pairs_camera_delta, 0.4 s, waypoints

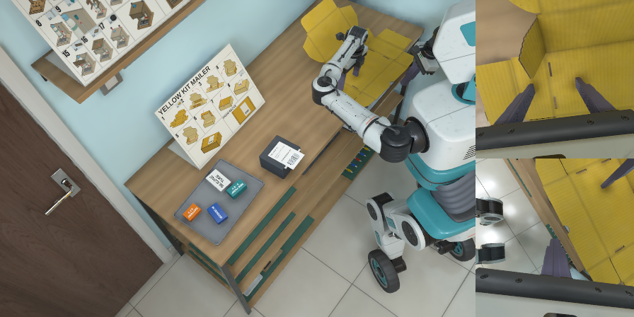R 689 -316 1737, -22 50 84, -16 -87 47, 0. L 472 -334 1797, 9 49 87, 70 -65 29, 91. Base. Camera 1400, -15 -54 -83

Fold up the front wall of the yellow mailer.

R: position x=+25 y=-18 z=+43 rotation rx=-0.1 ry=+0.1 rz=+0.0 | L: position x=+1 y=+6 z=+10 rotation rx=+0.0 ry=-0.1 rz=+0.0 grip=+1 | base forward=+0 left=+0 turn_left=+0.0
